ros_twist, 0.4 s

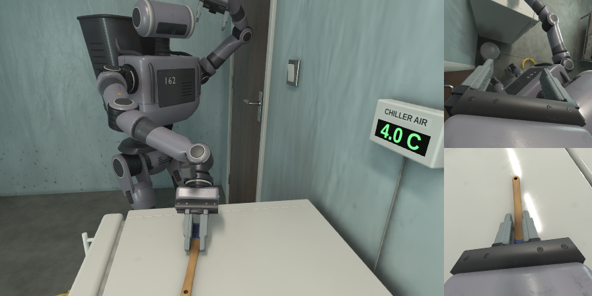R 680 -496 19, 45 -61 -65, -81 -59 0, 21. L 268 69 515, 19 -54 -82, -70 -66 28, 94. Camera 992 -841 405, -55 76 -34, 81 59 2

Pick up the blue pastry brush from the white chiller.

right_twist: {linear: {x: 0.000, y: 0.001, z: 0.023}, angular: {x: 0.00, y: 0.00, z: 0.00}}
right_gripper: {position: 0.000}
left_twist: {linear: {x: 0.000, y: 0.000, z: 0.000}, angular: {x: 0.00, y: 0.00, z: 0.00}}
left_gripper: {position: 0.094}
